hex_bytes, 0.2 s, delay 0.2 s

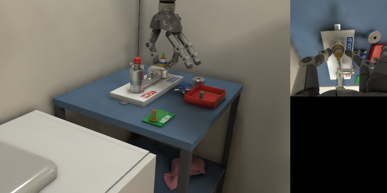R 79 282 1041, 0 100 0, 80 0 -60, 39, tips 0 -32 176, 30 124 157, 0 30 178, -30 125 157. Base. Camera 369, 2 38 92, 100 -4 0

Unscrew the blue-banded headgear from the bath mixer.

7FE7F67FF800800800BDE800800800800800800800800800800800800800800800
